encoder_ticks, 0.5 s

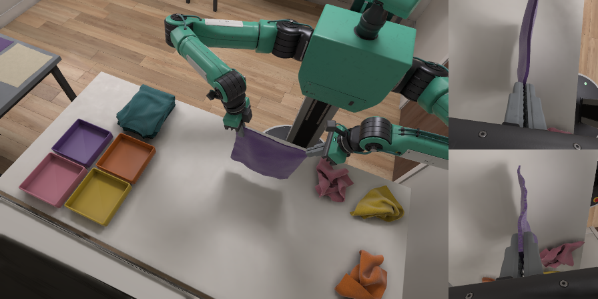R joints 99 66 -85 122 -71 86 -33, 468 -259 280, -1 27 -96, -100 0 1, 3. L joints 106 34 -92 118 108 -57 -6, 464 -24 312, 1 -54 -84, -100 -1 0, 2. Torso joints 611. Base. Camera 977 -132 1049, -47 -17 -86, -41 91 4
3170,2801,1084,3434,1237,3030,1671,3,3259,2431,996,3391,3281,1398,1974,2,611,0,0,2048

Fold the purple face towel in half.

3170,2801,1084,3434,1237,3030,1671,4,3260,2431,996,3391,3280,1398,1976,3,611,0,0,2048
